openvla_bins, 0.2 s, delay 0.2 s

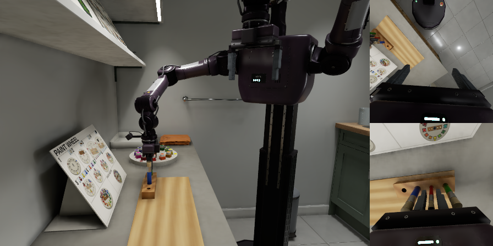R -154 201 1000, -1 98 18, -4 -18 98, 24. L 182 -128 612, -1 98 18, 78 12 -62, 110. Base. Camera 470, 1 -98 -18

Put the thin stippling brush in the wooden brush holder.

128 128 128 128 127 128 56 128 128 128 128 128 128 255 128 128 128
